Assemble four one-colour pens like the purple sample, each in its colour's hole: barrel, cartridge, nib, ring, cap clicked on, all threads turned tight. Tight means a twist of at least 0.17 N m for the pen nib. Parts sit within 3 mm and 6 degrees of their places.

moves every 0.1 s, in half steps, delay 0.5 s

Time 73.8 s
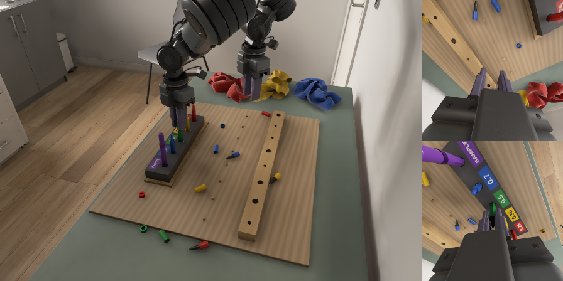C537 R473635449500600499424500566013e501535384 L527622469500600500447500585028e542527540

R500500500500610500500
R500500500502608499500
R500500500502608499500
R500500500500608500500
R500500500500608500500
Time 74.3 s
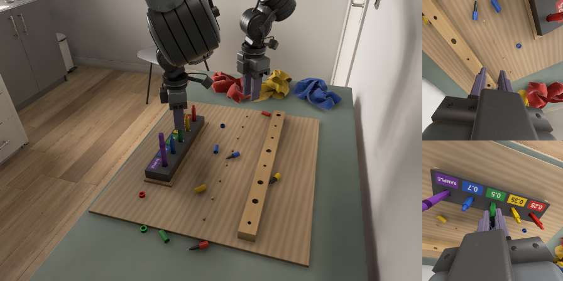C537 R473635449500600500494500600013e485542375 L527622469500600500447500585028e542527540

R500500500500608500500
R500500500500608500500
R500502500500608500500
R500500500500608500500
R500500500498608501500
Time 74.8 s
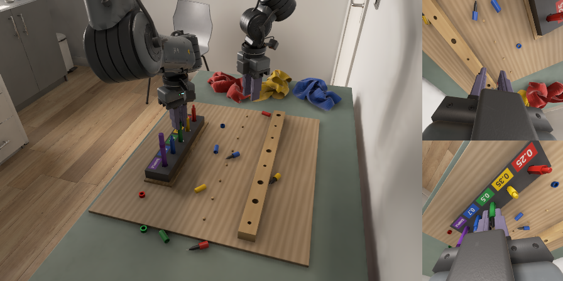C537 R473635449500600500584500554013e463546369 L527622469500600500447500585028e542527540

R500500500498608501500
R500500500500610500500
R500500500500608500500
R500500500498608501500e468502525
R500500500498608501500
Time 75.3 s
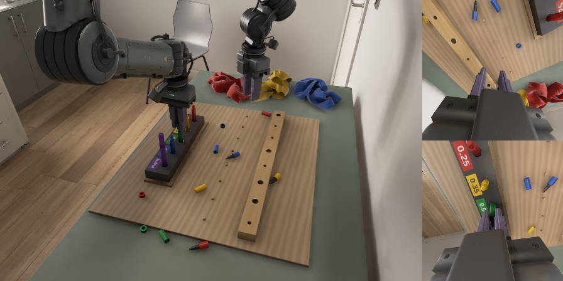C537 R473635449500600501588500453013e445547369 L527622469500600500447500585028e542527540

R500500500500608500500
R500500500499608498500
R500500500498608501500
R500500500498608501500
R500500500500608500500
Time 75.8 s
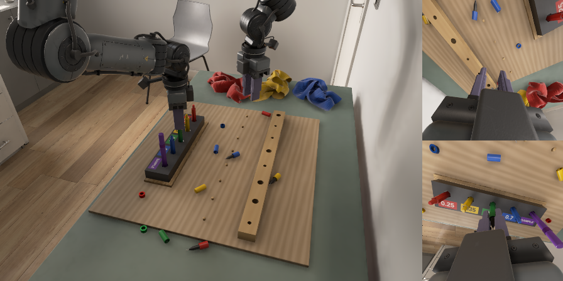C537 R473635449500600500502500400013e433547375 L527622469500600500447500585028e542527540

R500500500500608500500e460486567
R500500500498608501500
R500500500500608500500e466480578
R500500500500610500500
R500500500500610500500e473470588
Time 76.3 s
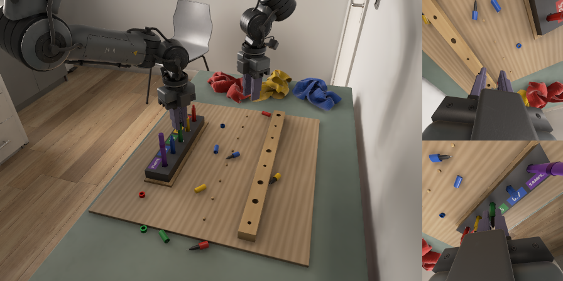C537 R473635449500600500414500449013e421546388 L527622469500600500447500585028e542528540

R501500502500608500500
R503500503500590500500e489472571
R503500501500566500500
R504500501500536500500
hold
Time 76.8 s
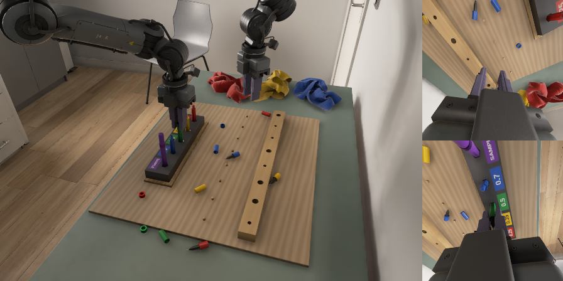C537 R473635449500600500413500549014e410540409 L527622469500600500447500585028e542528540

hold
R504500499499476498500 L499492496500500500496
R504500501499450498514 L497488490
R504500501499448498500e507518456 L494494473
R503500501499458498500 L489506459
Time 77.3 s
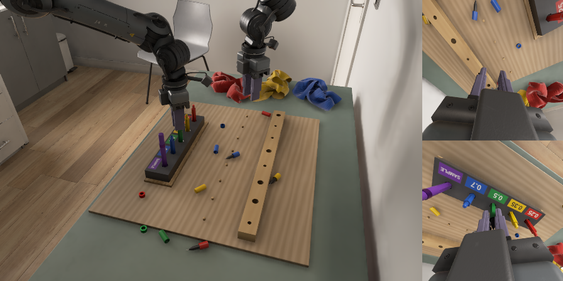C537 R472635449499600500467500594014e406534425 L527622469500600500447500585028e542528540

R502500499502476499500 L485520444
L480530437
R498500501500498500500 L476536430
R499496503 L475540428
R500480500 L480548435
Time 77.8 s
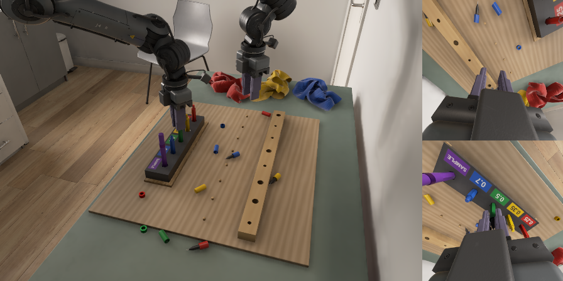C537 R473635449499600499443500582013e407536419 L526620467500600500447500585027e542528537

R500462500 L484554448
R500446500 L490554469
R501440502e503508482 L496548487
R501462502e521524454 L501530496
Re539536429
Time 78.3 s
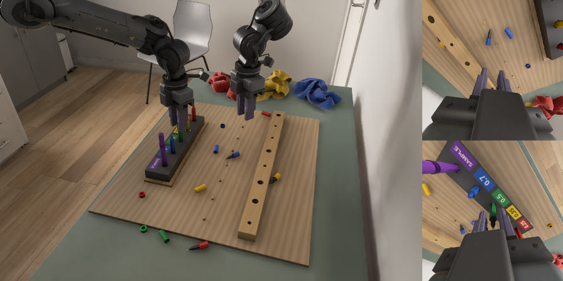C537 R473635449500600500434500575027e408537417 L521629449500600500447500585024e538535519

Re546536421
Re549530422
Re551522428
Re549516434
Re544512440
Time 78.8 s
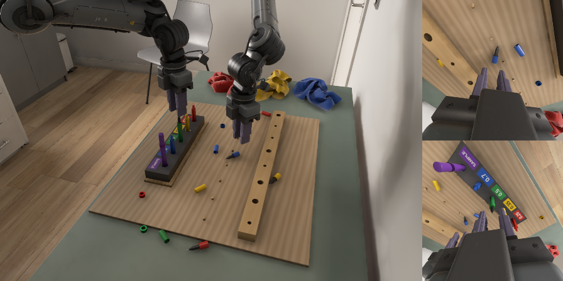C537 R473622450500600500434500575027e408539411 L518642441500600500447500585024e534538508

Re538506446
Re531502452
Re524500457
R503482497504494499500e522496455 L498504501
R509440489508480498500 L499516498
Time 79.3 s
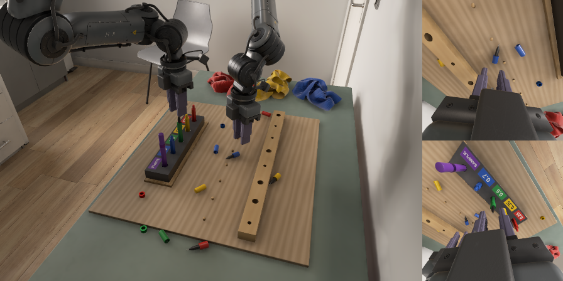C537 R473623449500600499434501575027e422547391 L519642441500600500447500585024e534538509

R513424481511468496500 L499520498
R516450476515460493500 L501512497
R516480476516458491500
R513490475514458491500
R519494473513458489500
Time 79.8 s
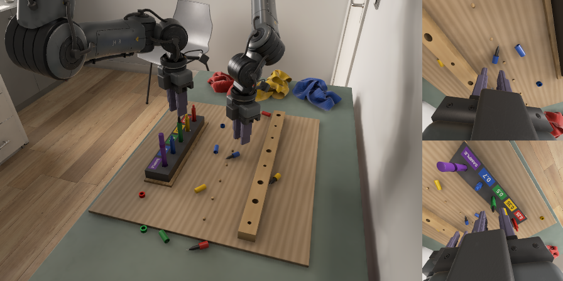C537 R473621449500600500433500574027e432547377 L519642441500600500447500585024e534538509

R520500471512456486500e389454581
R516504470512456484500e414456594
R518504469512456484500
R516506470512456484500
R517506467512454479500e504496606
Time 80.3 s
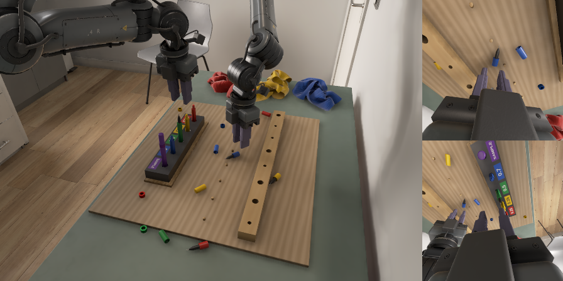C537 R477609443504599514411497545027e414540373 L518645441500600500447500585024e533539507

R516506466512452477500e532516568 L500500500
R518504465511448476500e544536493
R525504461515438466500e545544417
R529506447518428457500e545540383
R531506444518426450500e541522363
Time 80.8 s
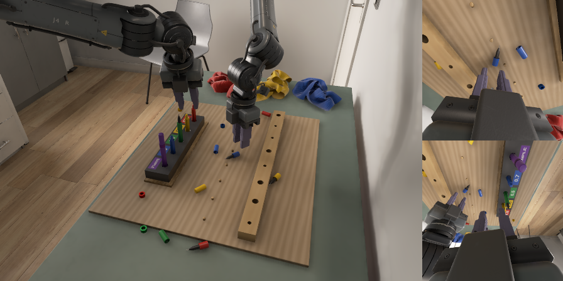C537 R483610435509595528400508504027e394530403 L519645441500600500447500585024e533539507

R532506448515430447500e537502356
R529506451512440450500e534494382
R523508459510454457500e531496425
R515512474507468468500
R508514485504482480500
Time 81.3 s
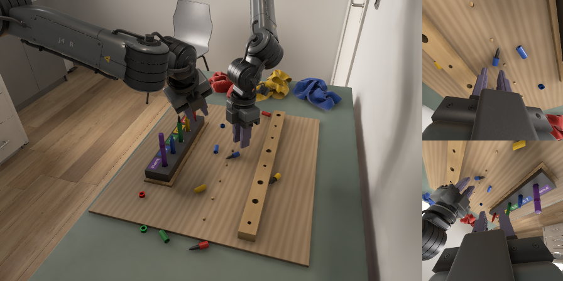C537 R489611423516586548420540455027e404538396 L518645441500600500447500585024e533539507

R504510492501492491500
hold
hold
hold
hold
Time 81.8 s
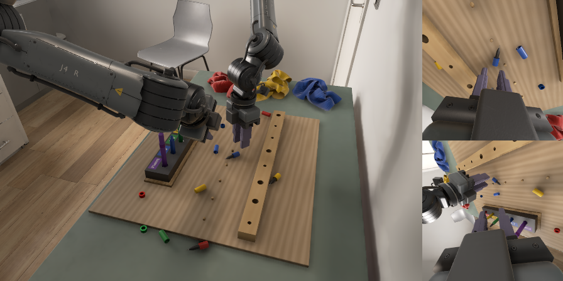C537 R496613412521572566474569433027e413538369 L519645441500600500447500585024e533539507

L498512501
L499524503
R500500500 L499532503
L500534500
L500532500
L501526502500500500476
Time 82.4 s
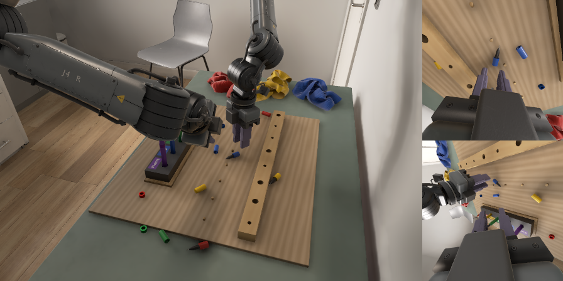C537 R496615411521571567479571432027e414538369 L519645441500600500447500585024e533539507

L500518500
L497512499
L498506501
hold
hold
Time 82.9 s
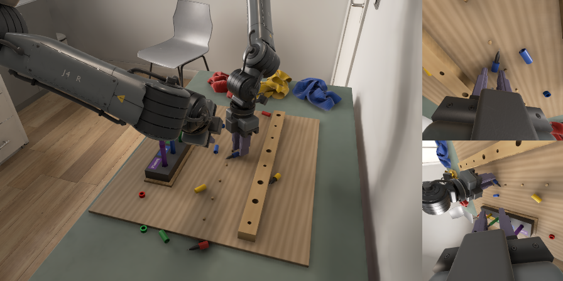C537 R496615411521571567479571432027e414538369 L518653441500600500447500585024e530540504

R501492502 L501488502e511494501
R504482505500498500500 L498472501
R511478515500492500500e513498481 L498452501492490500500
R519476526498486501500e531500465 L494438502482476502500
R527478540498480501500e554506458 L490438507470458503500
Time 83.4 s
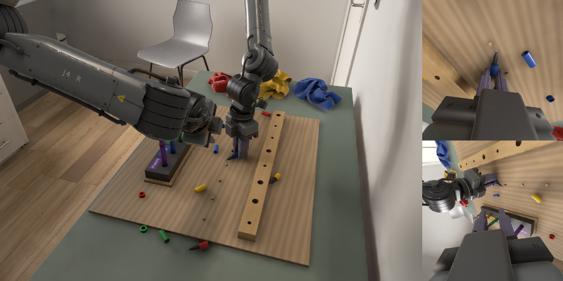C537 R496615411521571567479571432027e414538369 L518656441500600500447500585014e529541503

R535480550500474500500e577510457 L483440505458444507500
R536482554500472500500e591510461 L480442508452440513500
R535482550500474500500e593508469 L480444508450438520500
R529486545502478499500e581506479 L479444507449440524500
R520494538503482501500e564504490 L481444506452444528500
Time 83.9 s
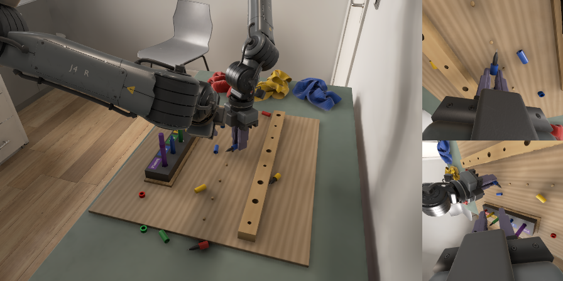C537 R499610414517571568483570431027e417538365 L517646441500600493440506580014e533539512

R510500526503490501500e540504500 L485448505456452528500
R506504519502496499500 L490454503464464524500
L491466497474476519500
L496476493485486511500
R501500497 L500486492493494504500
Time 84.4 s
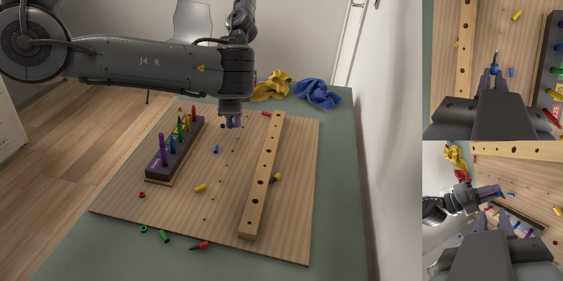C537 R508605428501571570500570429027e440540355 L512630443501588453406517529014e528535545

hold
hold
hold
R499510511498498501500
R500520521
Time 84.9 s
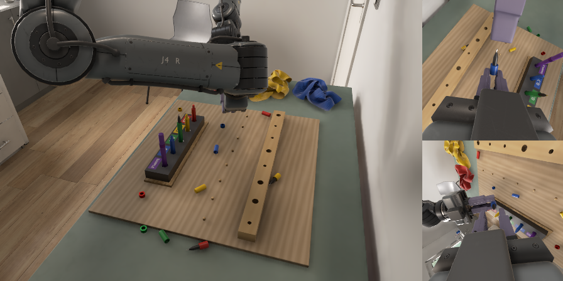C537 R510606432497570571503571430027e446541356 L509619443503571430400501496014e521532558

R500524527
R500526527501500502500
R499526523
R500522521500500500472
R498516515
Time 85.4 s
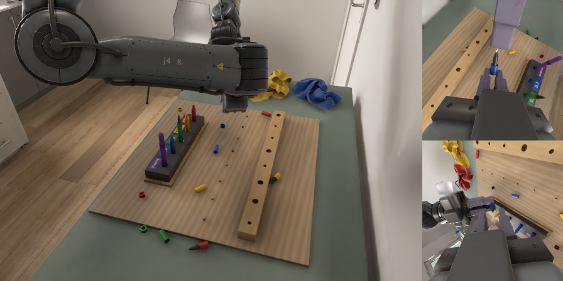C537 R509607434496571570504570429027e446542357 L509619443504571429400500495014e521532558

R499508509
R499504504
hold
hold
hold
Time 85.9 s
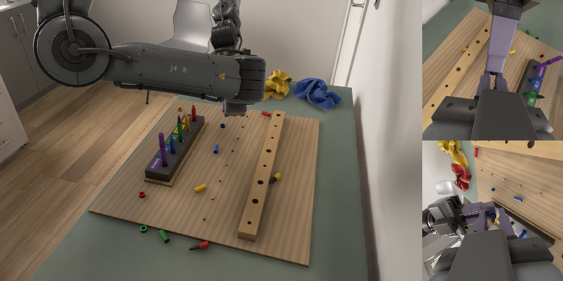C537 R509614440496571571503571429027e448545362 L509619443504571429400500495014e521532558

L499498498500500500514
hold
hold
hold
hold
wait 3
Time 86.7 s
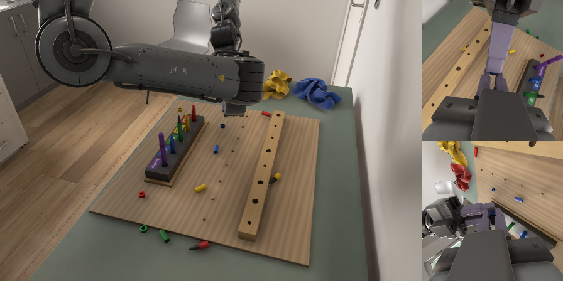C537 R509615441496571571503571429014e448545363 L509619443504571430400501495014e521532558

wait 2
R501498497 L501500504
R501492491 L500500519
R499484484497498499500 L499502536501500502503
R482480476491490490500 L496512554507498502500
R464484472481480481500 L495522564518496503500
R439500479470466472500 L491536566532494507500
R424518492462454466500 L494548563542492508503
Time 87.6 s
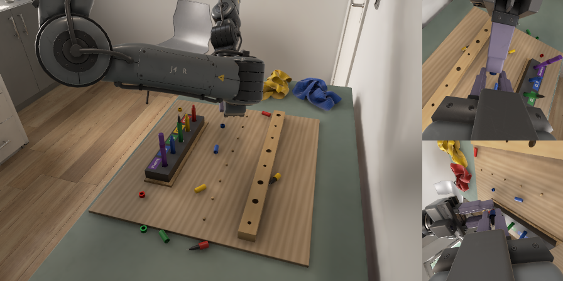C537 R509614441496571570503571429014e448545363 L509619444504571430400501495028e521532558

R418526500458448467500 L496552560549492508500
R416528501456446472500 L495552556550492507500
R416528501455444476500 L496550556548490506500e508522464
R418526500456444480500 L496548556545490505500
R429524499462448487500 L500542546541492504500
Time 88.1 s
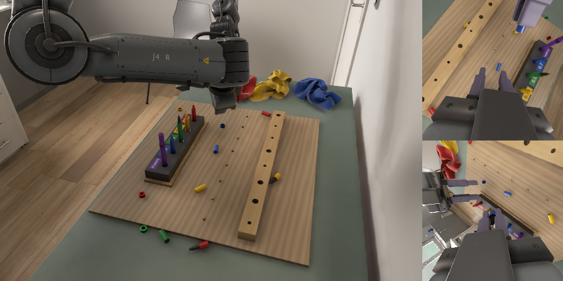C537 R500612435497583555530554421014e442541356 L508625460503583444400498492031e520528564

R441522498468456491500 L499536536534492502500
R460522498478470496500 L499530523523494501500
R475520500487482500500 L498524513513498500500
R487512500494492500500 L499512504
L501504502
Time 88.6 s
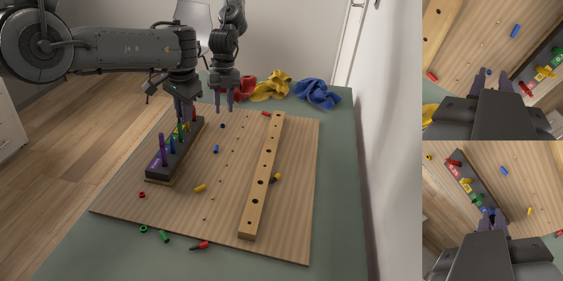C537 R476619436499599516577511438014e436539355 L507639476501599485402498482031e521532557

hold
hold
hold
hold
R500508500
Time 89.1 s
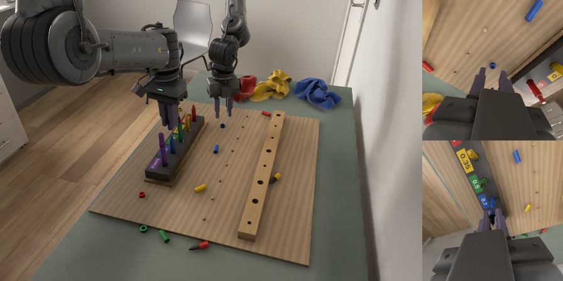C537 R469624435500600500589500454014e445540354 L506645480501600500402500478031e518537551

R500514500503500501500
R500518500
R500520500
R501518502
R500516500
R500512500
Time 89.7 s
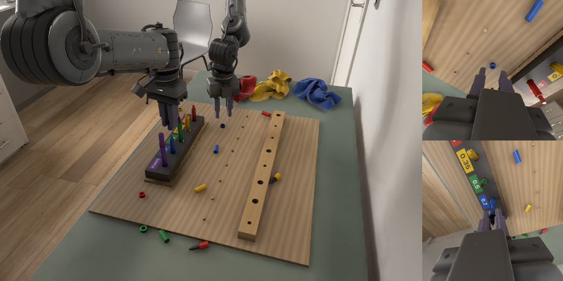C537 R468625435500600500589500454014e446540354 L506645480500600500402500478031e518537551

R500510500
R500508500
R500508500
hold
hold
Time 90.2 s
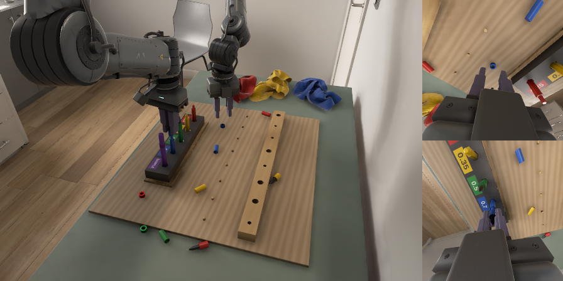C537 R468630435500600501589501454014e448541354 L506645480501600500402500478031e518537551

hold
R500504500500526500500
R500510500500554500500
R500508500501578502500
R499506498501598502500e451502511
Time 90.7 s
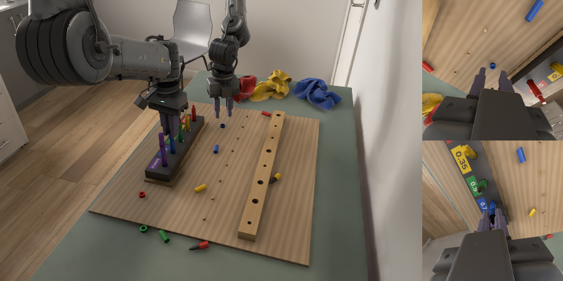C537 R468632435500600502589501454014e449541355 L506645480500600500402500478031e518537551

R497506499500606500500
R498506501500608500500
R498506501500608500500
R498506501500608500500
R500506500500608500500
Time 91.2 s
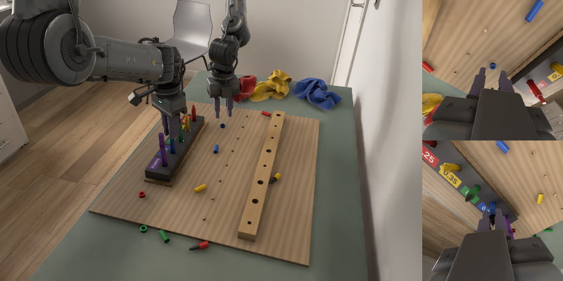C537 R469633435500600502558502419014e443541356 L506645480500600500402500478031e518537551

R500506500500608500500
R500506500502608499500e452498542
R500506500501608497500
R500506500499608498500
R501506502500608500500
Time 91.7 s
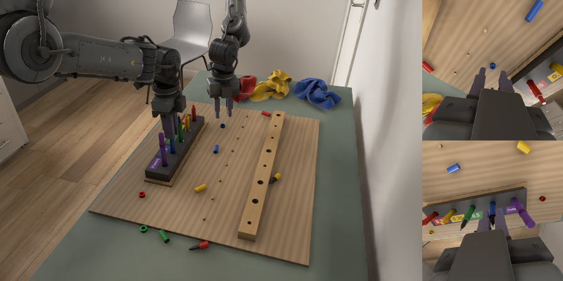C537 R469633435501600501460501408014e429541362 L506645480500600500402500478031e518537551

R500506500500608500500e454494573
R500506500499608498500
R500506500499608498500e461486583
R500506500500608500500
R502506499500608500500e471480595
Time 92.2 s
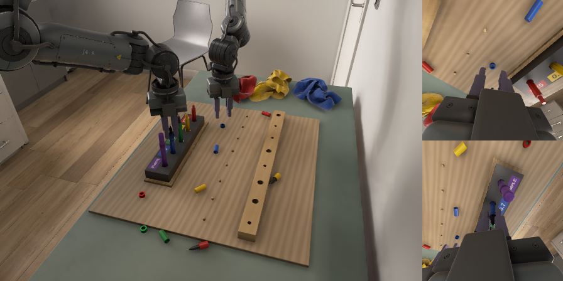C537 R468633435501600500401501488014e415541374 L506645480500600500402500478031e518537551

R500506500498604501510
R500506500498588501500e487480579
R499506498499566498500
R499506498499536498500
hold
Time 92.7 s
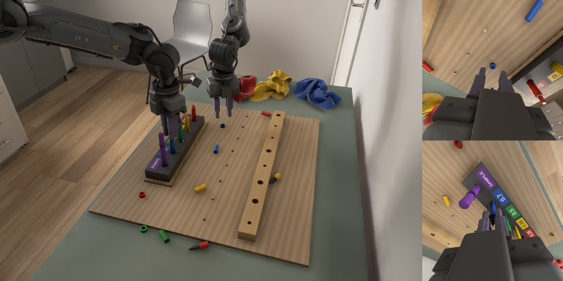C537 R468633435500600499439501579014e403537397 L506645480500600500402500478031e518537551

hold
hold
hold
hold
R502500499500474500500
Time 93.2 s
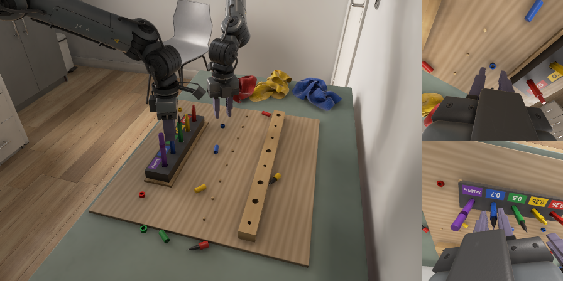C537 R468634435499600499496501600024e399532415 L506645480500600500402500478031e518537551

R502500499500446500500e509518447
R502500499500420500500
R500500500500402500500e521524412
R500500500500394500500
R500502500500392500500e533518410
R501502502500394500500
R500500500500394500500e541512422
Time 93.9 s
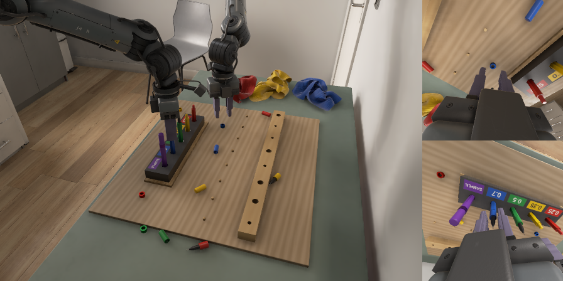C537 R469634435500600498475501597024e400534410 L506645481500600500402500478031e518537551

R500500500501392502500
R500500500501394502500e544504434
R501500502502394499500
R501500502502394499500
R501500502500394500500
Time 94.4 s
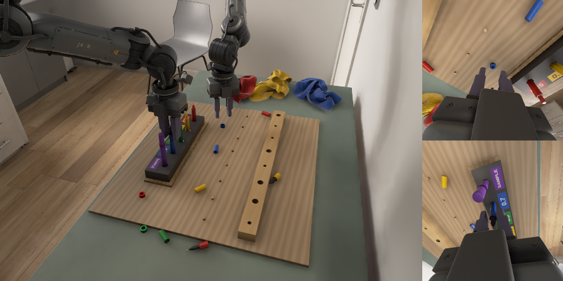C537 R469634435502600498405502531024e409540385 L506645480501600500402500478031e518537551

R501500502500392500500e552500459
R501500502500392500500
R501500502500394500500
R501502502500394500500
R500500500500394500500
